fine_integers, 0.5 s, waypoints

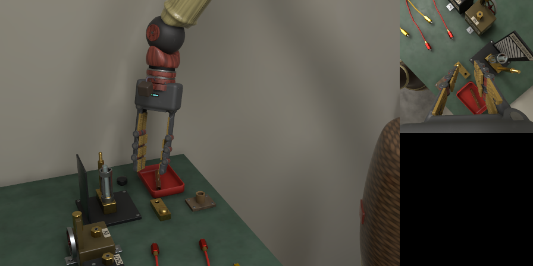R 662 40 130, 5 29 -95, 100 -7 3, 41. Camera 369 988 654, 18 -89 -42, -98 -20 1
66227,4032,12954,-21472,-20051,-3573,4074

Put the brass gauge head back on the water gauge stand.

64678,3608,9653,-17000,-25528,-1002,4073
